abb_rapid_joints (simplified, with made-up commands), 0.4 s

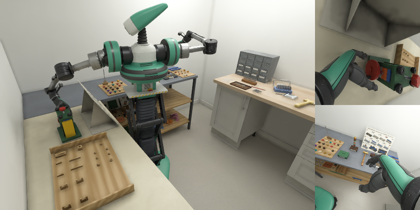R joints 73 109 -64 108 120 -61 -2, 370 -444 1242, -3 34 -94, 100 8 0, 72, tips 15 3 124, 24 91 126, 6 90 125, -10 41 66, -21 39 60. L joints 18 77 -54 58 101 -101 -56, 106 574 948, -96 5 -29, -18 68 71, 96, tips 15 10 123, 24 -104 125, 6 -104 125, -10 -39 64, -22 -39 59. Torso joints 418. Base. Camera -1166 377 1631, 81 -34 -48, -38 -92 2
T_ROB_R: MoveAbsJ [72.7,109.4,-64.4,107.9,119.6,-60.7,-2.4], v10, fine, tool0;
T_ROB_R: g_MoveTo 72.4;
T_ROB_R: Set_thumb [15.1,3.2,124.2];
T_ROB_R: Set_index [23.9,90.7,125.6];
T_ROB_R: Set_middle [6.4,90.4,125.4];
T_ROB_R: Set_ring [-9.6,40.5,66.2];
T_ROB_R: Set_little [-21.3,39.2,59.5];
T_ROB_L: MoveAbsJ [17.8,77.1,-54.4,58.2,101.0,-101.3,-56.2], v10, fine, tool0;
T_ROB_L: g_MoveTo 96.0;
T_ROB_L: Set_thumb [14.8,10.4,123.3];
T_ROB_L: Set_index [24.0,-103.9,124.9];
T_ROB_L: Set_middle [6.4,-104.4,125.3];
T_ROB_L: Set_ring [-10.2,-39.3,64.4];
T_ROB_L: Set_little [-21.8,-39.3,58.6];
Set_torso [418.4];
Set_base [0.0,0.0,0.0];

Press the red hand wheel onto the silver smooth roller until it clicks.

T_ROB_R: MoveAbsJ [72.8,109.5,-64.4,108.0,119.7,-60.7,-2.3], v10, fine, tool0;
T_ROB_R: g_MoveTo 72.7;
T_ROB_R: Set_thumb [15.2,2.8,124.4];
T_ROB_R: Set_index [23.9,90.6,125.6];
T_ROB_R: Set_middle [6.7,90.7,125.4];
T_ROB_R: Set_little [-21.0,39.4,59.1];
T_ROB_L: MoveAbsJ [22.1,77.2,-52.6,58.1,98.9,-106.8,-54.8], v100, fine, tool0;
T_ROB_L: Set_thumb [14.8,10.4,123.2];
T_ROB_L: Set_index [23.9,-103.3,125.0];
T_ROB_L: Set_middle [6.3,-104.5,125.9];
T_ROB_L: Set_ring [-10.2,-40.4,65.6];
T_ROB_L: Set_little [-21.4,-39.3,59.1];
Set_base [0.1,0.0,0.0];
